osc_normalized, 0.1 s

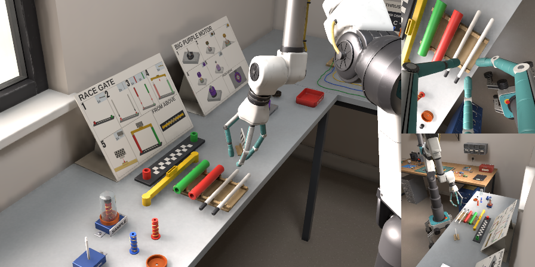R 144 -535 152, 14 -17 -97, -62 75 -22, 33, tips 0 -23 200, 20 11 200, -20 11 200. Base. Camera 631 589 957, -27 -82 -51, -95 31 1

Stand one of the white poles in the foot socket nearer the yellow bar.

[-0.004, -0.001, -0.094, -0.026, -0.024, 0.000, 0.63, 0.000, 0.000, 0.000, 0.000, 0.000, 0.000, 0.000, 0.000, 0.000, 0.000, 0.000, 0.000]
